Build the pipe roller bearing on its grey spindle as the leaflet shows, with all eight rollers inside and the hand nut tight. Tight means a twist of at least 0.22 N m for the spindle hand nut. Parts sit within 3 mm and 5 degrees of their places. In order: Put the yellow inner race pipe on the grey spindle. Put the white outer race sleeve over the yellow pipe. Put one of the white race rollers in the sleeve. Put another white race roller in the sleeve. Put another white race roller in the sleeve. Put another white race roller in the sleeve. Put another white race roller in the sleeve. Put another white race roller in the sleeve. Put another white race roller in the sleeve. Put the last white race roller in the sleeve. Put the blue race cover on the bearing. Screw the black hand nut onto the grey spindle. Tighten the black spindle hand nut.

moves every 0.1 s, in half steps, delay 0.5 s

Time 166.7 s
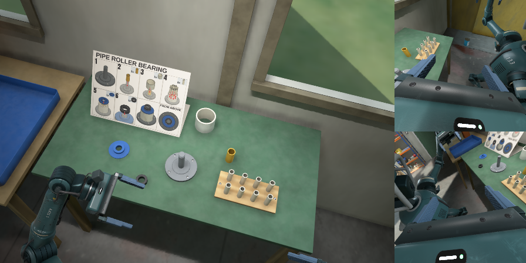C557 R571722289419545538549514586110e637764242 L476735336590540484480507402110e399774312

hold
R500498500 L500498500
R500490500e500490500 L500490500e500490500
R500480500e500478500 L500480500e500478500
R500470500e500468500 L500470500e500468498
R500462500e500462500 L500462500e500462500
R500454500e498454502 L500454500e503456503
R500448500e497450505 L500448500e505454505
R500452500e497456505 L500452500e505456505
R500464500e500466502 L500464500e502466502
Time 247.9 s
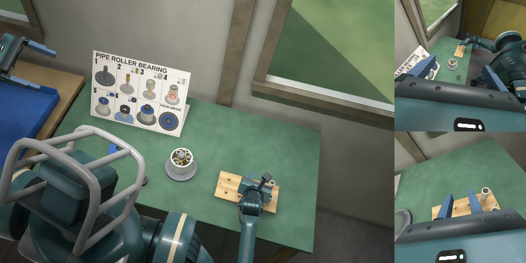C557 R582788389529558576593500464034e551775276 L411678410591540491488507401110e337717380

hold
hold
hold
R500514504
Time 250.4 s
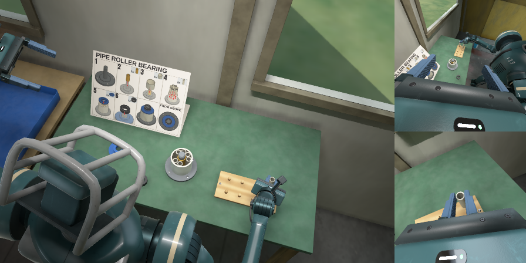C557 R593790389536557574590500456020e552775278 L411678410591540491487507401110e337717380

R390478523500462500500
R389478522501462502500
R391478521501462502500
R391480521500464500500
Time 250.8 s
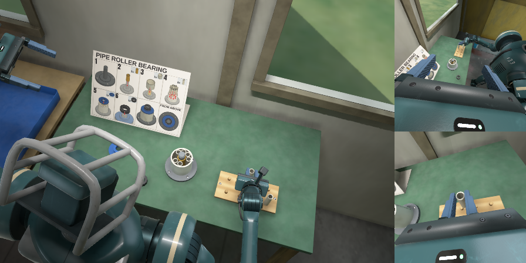C557 R571784394516557580598500480020e555772278 L411678410591540491487507401110e337717380

R392480520500466500500
R392482520500466500500
R400486518500466500500
R419496514500470500500
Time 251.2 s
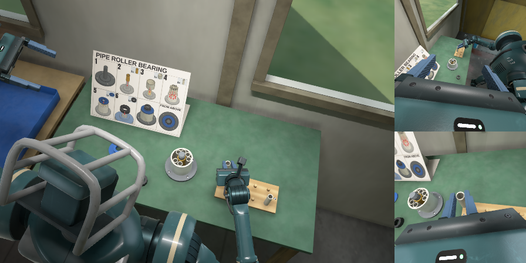C557 R547779399493557582600500508020e559771283 L411678410591540491487507401110e337717380

R441504509501476502500
R466510505501486502500
R488510502
R496508502
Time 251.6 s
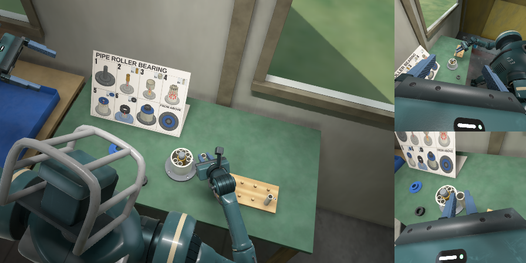C557 R524775404473558577594500534020e561772295 L411678410591540491488507401110e337717380

hold
hold
hold
hold
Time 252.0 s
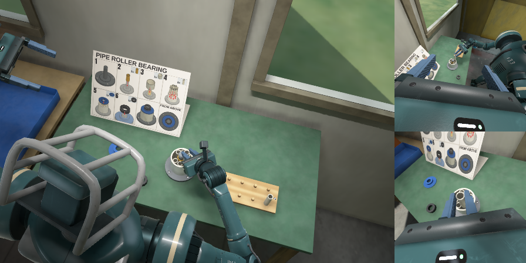C557 R510776406459557571587500550020e559774303 L411678410591540491487507401110e337717380

R502502499
R502506499
R500508500
R500510500
R500510500
R500510500
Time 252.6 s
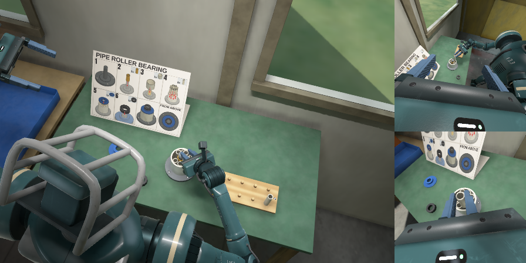C557 R510777406459557571587500550020e559774303 L411678410591540491487507401110e337717380

R500508500
R500508500
R500506500
R500504500
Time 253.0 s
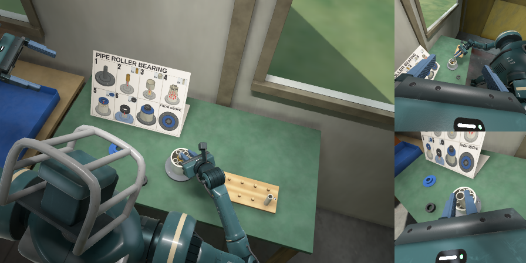C557 R510778406459557571587500550020e559774302 L411678410591540491487507401110e337717380

hold
hold
hold
R500514500
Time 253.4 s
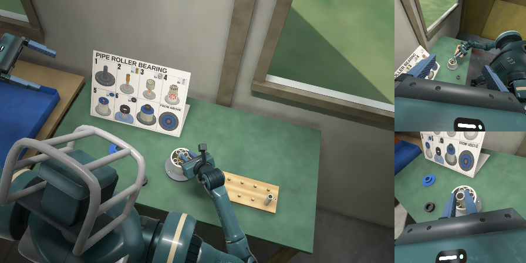C557 R510780406459557571587500550020e558775301 L411678410591540491488507401110e337717380

R500530500
R500542500
R501544502
R501540502
R500530500500502500500
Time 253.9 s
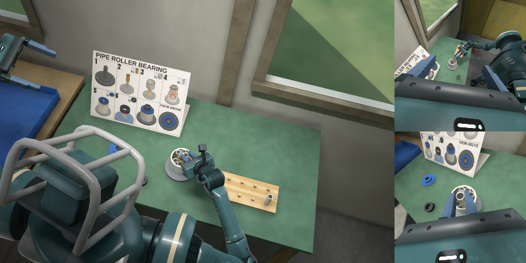C557 R510781406459557571587500550020e558775301 L411678410591540491487507401110e337717380

R494518497498510501500
R485508494498520501500
R482500496500526500500
R480500497500528500500
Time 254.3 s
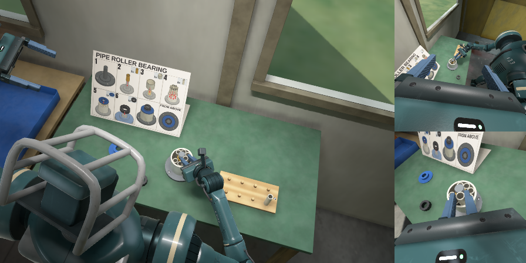C557 R510787406459557571587500550020e556776298 L411678410591540491487507401110e337717380

R482500501500528500500
R484500504500524500500
R490500503500514500500
hold
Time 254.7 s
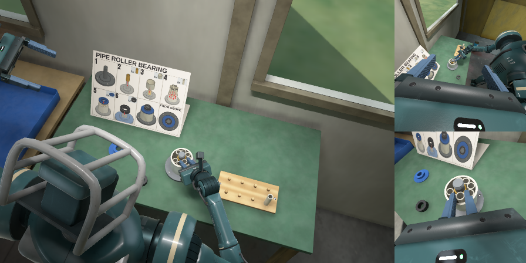C557 R509793405464558574590500543020e552780296 L411678410591540491487507401110e337717380

hold
hold
hold
R500500500500500500510
